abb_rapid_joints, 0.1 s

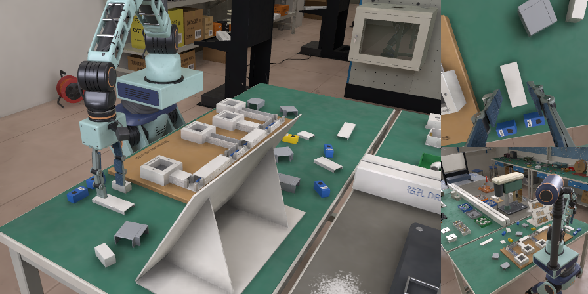R joints 63 49 -3 76 3 56 -69, 288 -541 67, 0 1 -100, 4 -100 -1, 55. Torso joints 333. Base. Camera 976 -1149 613, -46 77 -45, 85 52 2
MoveAbsJ [62.5,49.0,-3.5,75.9,3.4,55.5,-69.3], vmax, fine, tool0;
g_MoveTo 55.0;
Set_torso [332.7];
Set_base [0.0,0.0,0.0];

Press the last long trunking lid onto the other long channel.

MoveAbsJ [62.4,48.9,-3.6,76.1,3.3,55.3,-69.2], vmax, fine, tool0;
Set_base [-0.1,-0.2,0.0];
